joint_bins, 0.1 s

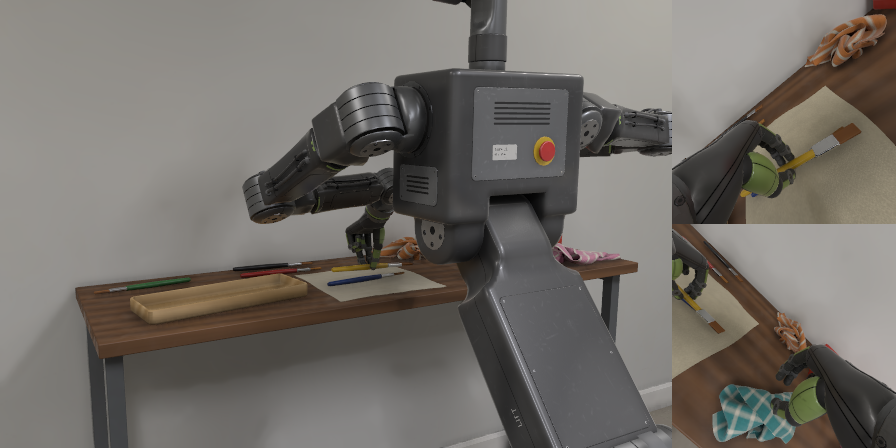R joints 28 85 -39 134 53 -57 46, 386 -302 129, 0 0 -100, 99 17 0, 25, tips 15 27 124, 24 66 126, 7 67 125, -10 40 66, -21 39 60. L joints 61 16 -87 106 25 -92 88, 443 -20 47, 0 0 -100, -100 -2 0, 8, tips 15 -34 124, 24 -57 126, 6 -58 125, -10 -43 56, -22 -42 51. Torso joints 406. Base. Camera -835 729 376, 88 -45 -16, -46 -89 0

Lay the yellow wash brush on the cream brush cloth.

128 128 128 129 127 127 129 66 128 128 128 128 128 128 128 128 128 128 128 128 128 128 128 128 129 128 129 128 128 128 0 128 128 128 128 128 128 128 128 128 128 128 128 128 128 128 128 128 128 128
